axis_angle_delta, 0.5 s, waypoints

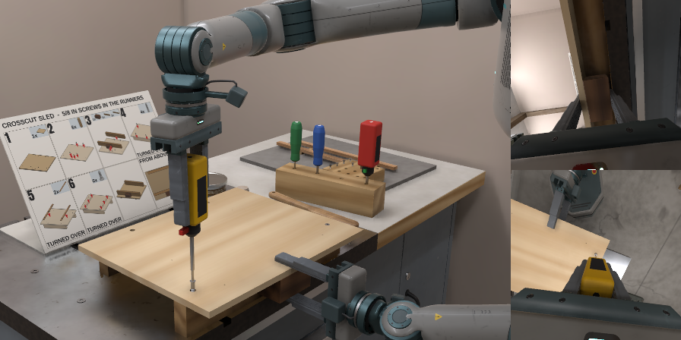R 596 111 214, -2 0 -100, 30 95 0, 42. L 464 -28 42, 85 -53 0, 0 0 -100, 60. Base. Camera 310 1064 624, 18 -93 -32, -98 -19 1

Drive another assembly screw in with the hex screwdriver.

right position: 0.0 0.0 -1.0; rotation: 0.29 0.10 -0.95 0.9; gripper: 3.2
left position: 0.1 0.0 0.1; rotation: 0.80 0.48 -0.36 0.1; gripper: 2.0
